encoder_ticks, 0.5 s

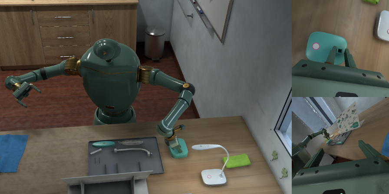R joints -17 50 57 108 -64 94 -72, 405 -424 193, 52 85 -7, 77 -50 -40, 110. L joints 128 61 -122 94 -143 117 98, 536 497 59, -12 49 -86, 96 28 3, 26. Torso joints 148. Base. Camera 1839 398 1494, -77 -7 -63, -13 99 5
1856,2621,2696,3277,1315,3113,1228,110,3500,2743,656,3113,420,3380,3167,26,148,0,0,2048

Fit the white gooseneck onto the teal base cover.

1856,2621,2698,3278,1315,3113,1230,110,3512,2744,749,3175,553,3367,3234,22,147,0,0,2048
